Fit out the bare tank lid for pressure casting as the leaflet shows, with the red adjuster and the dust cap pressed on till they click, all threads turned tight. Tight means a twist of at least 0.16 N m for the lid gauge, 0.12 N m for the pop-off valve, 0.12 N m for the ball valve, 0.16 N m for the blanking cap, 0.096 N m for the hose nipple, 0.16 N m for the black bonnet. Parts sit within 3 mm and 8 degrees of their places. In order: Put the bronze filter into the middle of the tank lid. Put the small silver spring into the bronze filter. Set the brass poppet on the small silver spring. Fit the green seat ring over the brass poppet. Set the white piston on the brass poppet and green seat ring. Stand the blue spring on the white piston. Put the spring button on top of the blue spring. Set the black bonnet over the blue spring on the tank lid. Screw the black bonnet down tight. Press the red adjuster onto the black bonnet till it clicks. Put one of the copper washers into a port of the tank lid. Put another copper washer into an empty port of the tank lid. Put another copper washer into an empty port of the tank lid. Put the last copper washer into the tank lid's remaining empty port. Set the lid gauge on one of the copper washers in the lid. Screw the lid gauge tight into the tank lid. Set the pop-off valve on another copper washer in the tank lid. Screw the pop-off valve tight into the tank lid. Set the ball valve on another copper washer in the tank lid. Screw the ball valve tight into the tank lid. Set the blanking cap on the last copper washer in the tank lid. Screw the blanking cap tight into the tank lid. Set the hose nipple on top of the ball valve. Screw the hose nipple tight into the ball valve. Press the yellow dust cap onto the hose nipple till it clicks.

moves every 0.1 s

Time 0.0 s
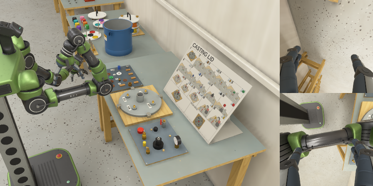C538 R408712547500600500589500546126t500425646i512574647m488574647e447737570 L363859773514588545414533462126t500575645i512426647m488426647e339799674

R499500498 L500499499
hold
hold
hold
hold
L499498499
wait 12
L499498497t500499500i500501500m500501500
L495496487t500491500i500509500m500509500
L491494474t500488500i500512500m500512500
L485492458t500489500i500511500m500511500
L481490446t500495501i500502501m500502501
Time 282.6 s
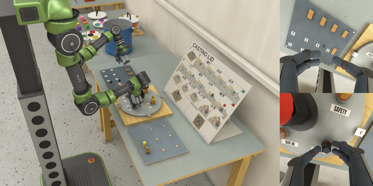C538 R494780578500600500569500427026t500479646i512521647m488521647e435727516 L471760667500600500569500428026t500522629i512479631m488479631e397727623

R498501500500507500500t500505500i500495500m500495500
R499500500500514500500t500505500i500495500m500494500
R500500500500519500500t500505500i500495500m500494500
R500500500500521500500t500507497i500495498m500494498
R499500500500522500500t500521490i500484493m500483493
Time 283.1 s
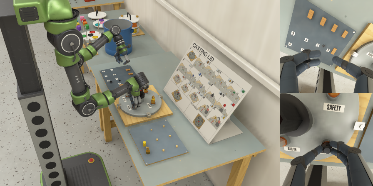C538 R494780578500600500551500414017t500483646i512517647m488516647e433728514 L471760667500600500569500428026t500522629i512479631m488479631e397727623

R499500500501522499500t500533480i500474487m500474486
R500499499501522499500t500535477i500471485m500472485
R500498499501522499500t500535478i500470485m500472485
R500498499500522500500m500472486
R500498499500522500500
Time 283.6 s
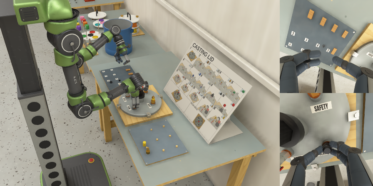C538 R494781579500600500522500402014t500485644i512516646m488515646e428728511 L471760667500600500569500428026t500522629i512479631m488479631e397727623

R500498499500523500500t500534479
R500498499501522500500
R500498499501516500500
hold
hold
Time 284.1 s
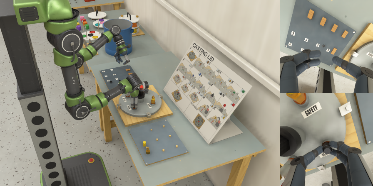C538 R494781579500600500499500400014t500485644i512516646m488514646e425728509 L471760667500600500569500428026t500522629i512479631m488479631e397727623

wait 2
Rt500519491i500484494m500485494
Rt500499500i500499500m500499500
Rt500499500i500501500m500501500
Rt500498500i500503500m500502500
R499499499t500498500i500503500m500503500
Rt500496500i500504500m500506500
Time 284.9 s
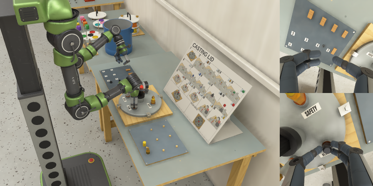C538 R494780578500600500498500400021t500481645i512520647m488518647e425728509 L471760667500600500569500428026t500522629i512479631m488479631e397727623

Rt500494500m500506500
Rt500496501
Rm500502500
Ri500501500
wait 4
R500493499
